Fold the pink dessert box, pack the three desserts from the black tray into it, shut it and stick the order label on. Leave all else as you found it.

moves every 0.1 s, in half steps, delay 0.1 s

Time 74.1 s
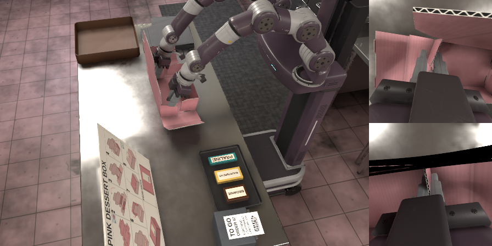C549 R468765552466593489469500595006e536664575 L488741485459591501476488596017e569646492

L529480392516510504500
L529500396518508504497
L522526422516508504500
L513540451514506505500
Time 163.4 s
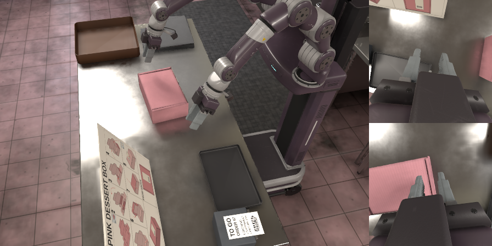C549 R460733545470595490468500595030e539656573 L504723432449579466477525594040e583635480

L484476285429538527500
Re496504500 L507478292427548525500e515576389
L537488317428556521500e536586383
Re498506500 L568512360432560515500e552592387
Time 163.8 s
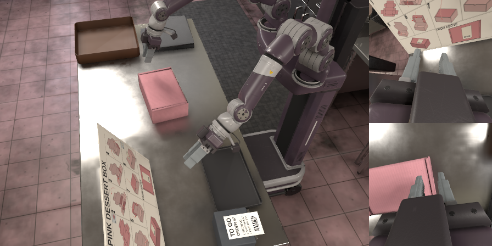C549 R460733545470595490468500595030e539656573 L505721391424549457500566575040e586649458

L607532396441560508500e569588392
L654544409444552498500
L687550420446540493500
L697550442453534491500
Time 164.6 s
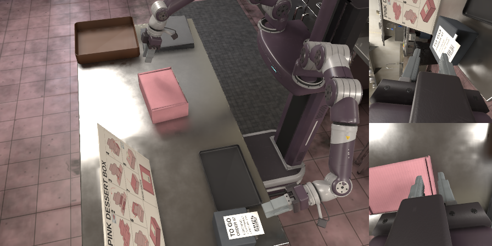C549 R460733544470595490468500595030e539656573 L568739367408534481533594511040e624674431

L559514508490508499500
L525506507496504500500
hold
hold
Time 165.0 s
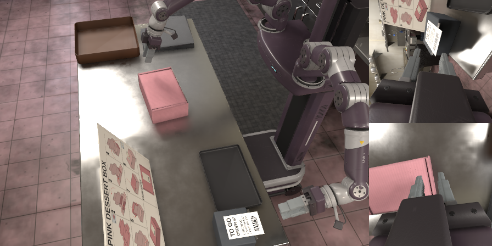C549 R460733544470595490468500595030e539656573 L576742368407534483534594506040e629676431

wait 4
L502496502
hold
hold
L480512496
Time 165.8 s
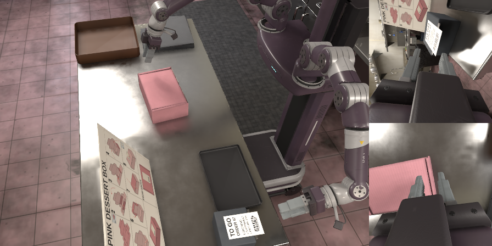C549 R460733544470595490468500595030e539656573 L576742368408534483534594506040e629676431

L459526488500502500500
L445534484
L444534482
L447526487500500500500
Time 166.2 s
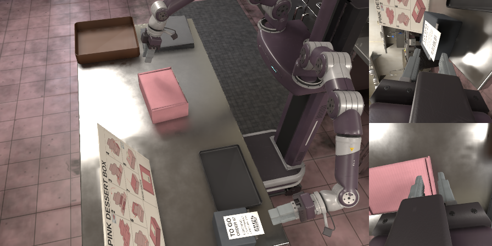C549 R460733544470595490468500595030e539656573 L565748364407534485534594506040e623685428

L456514494
L462506496
L466502497500498500460
L478500500
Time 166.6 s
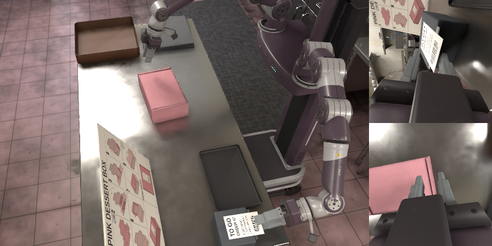C549 R460733544470595490468500595030e539656573 L558751363407535485534594506040e619689428

L492494501
L500492502
L500492502
hold
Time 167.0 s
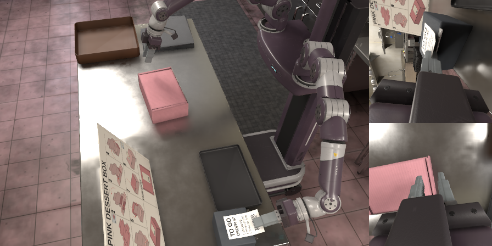C549 R460733544470595490468500595030e539656573 L556750363408535485534594507000e617690428

hold
hold
L502496502
hold
hold
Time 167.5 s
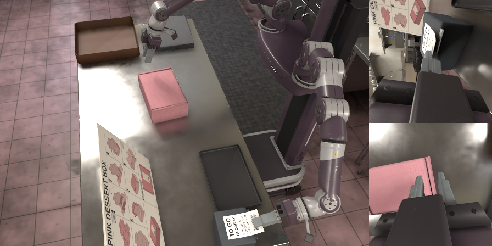C549 R460733544470595490468500595030e539656573 L556750363408535485534594506000e617690428

L502478502
L504458504
L507440507
L505432513
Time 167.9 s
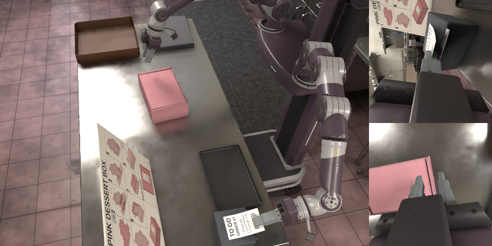C549 R460733544470595490468500595030e539656573 L556745363408535484534594507000e618683429

L487440545
L467458583500500500500
L452476614500498500500
Re500500498 L443490629500498500500e460424554
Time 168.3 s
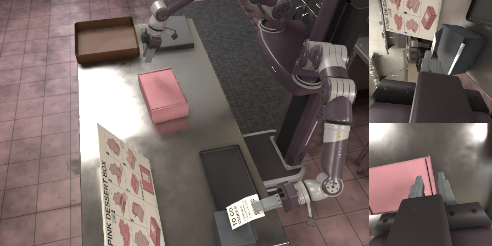C549 R460733544470595490468500595030e539656573 L552734374408534483534594507000e614665437

L438498636500498500500e454436558
L440500637500498500500
L440502637500498500500
L438500636500498500500
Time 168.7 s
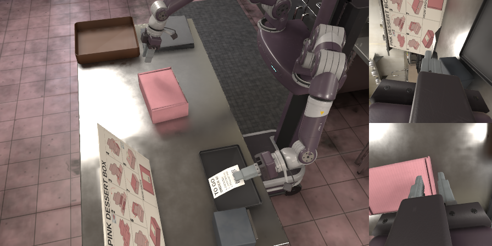C549 R460733544470595490468500595030e539656573 L539734401408534480534594507000e604654450

L438498638502498500500
L440498635502498500500
L440500637500498500500
L440498633500498500500
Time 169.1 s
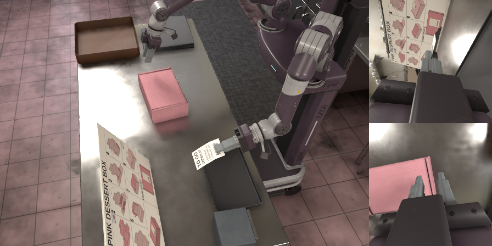C549 R460733545470595490468500595030e539656573 L525734429409535477534594509000e593649466

L440498633500498502500
L442498633500498502500
L442498633502496500500
L440496633502496500500
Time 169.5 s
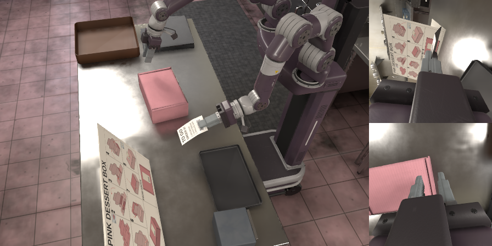C549 R460733545470595490468500595030e539656573 L512734456410534474533594509000e583647484

L440498635
L440498633500498500500
L443498631500496500500
L445498629
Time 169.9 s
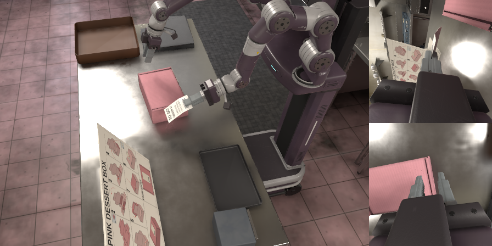C549 R460733545470595490468500595030e539656573 L498734484411535472533594510000e576649505

L450502620502498500500
L454506612
L461508605
L466510597
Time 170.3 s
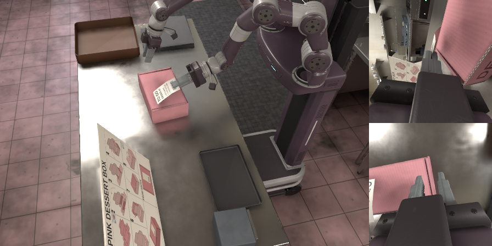C549 R460733545470595490468500595030e539656573 L487735509411535470533594511000e571654520

L471510584
L475508568
L486502539
hold
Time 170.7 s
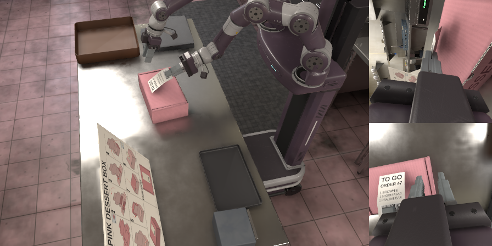C549 R460733545470595490468500595030e539656573 L481737524411535470533594511000e569658528

hold
L502498496
R503498494 L502502498
R505504470 L502518498
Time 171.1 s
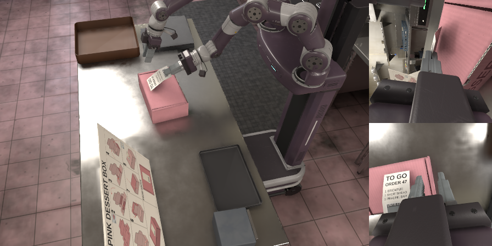C549 R460733545470595490468500595030e539656573 L480737526411535470533594511000e568659529

R506508438500498502497 L504536496
R507514406500498504500 L506540497500500502500
R509518392498500504500 L508530499
R510532404498500504500 L512526501500500504500
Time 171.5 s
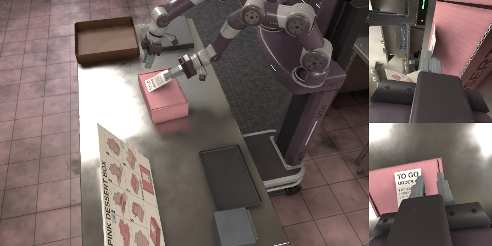C549 R461736530469595490468500595027e539663564 L481744526411534470532594511000e566665530

R509546431 L514522503497500506500
R506550462 L510512503497500506500
R503546488
R502540500
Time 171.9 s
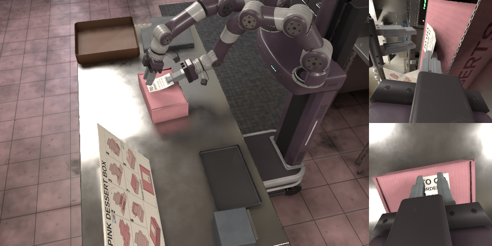C549 R462745518469594489468500595027e538673558 L483748526410531470529595510000e566669531

R502530502
R502516500
hold
hold
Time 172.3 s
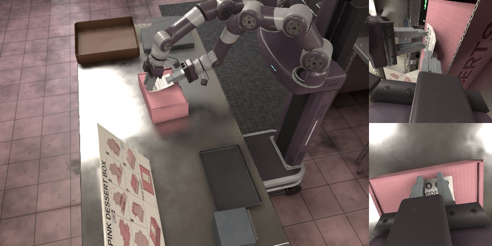C549 R462750518468594489468500595027e538675558 L483748526410531470529595510000e565669531

L502498500500500500514
hold
hold
hold
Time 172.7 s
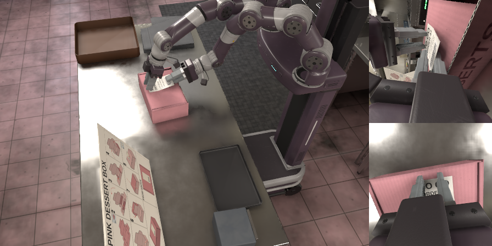C549 R462750518468594489468500595027e538675558 L482748526410530470529595510014e565669531

hold
hold
L506500501
L521498506
L541496512500500498503
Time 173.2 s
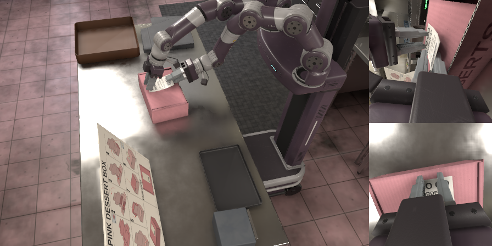C549 R462750518468594489468500595027e538675558 L484748527410530470529595510014e566668532

L556486518
L566478519502500498503
L579468512502498496500
R506506503 L587462495503498494504
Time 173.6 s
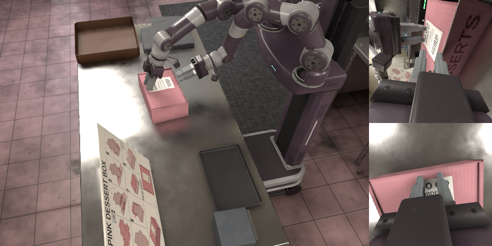C549 R462750518468594489468500595027e538675558 L496745530410532470530595510020e571663534

R521494506 L581464454500500496500
R537484512 L565474412
R543486512 L559480389
R537498510 L558480385500498500505
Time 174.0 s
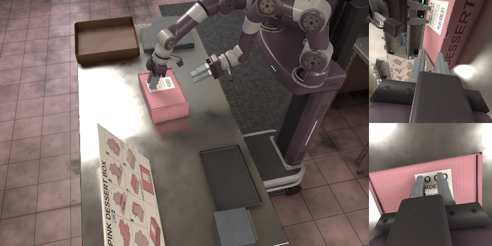C549 R468748520468594489468500595027e541665559 L513738516411534471533594511024e580650526

R521512506500500500500 L553482391
R512516505 L549484396
R517500508 L541488416
R531484511 L533490437498498502500
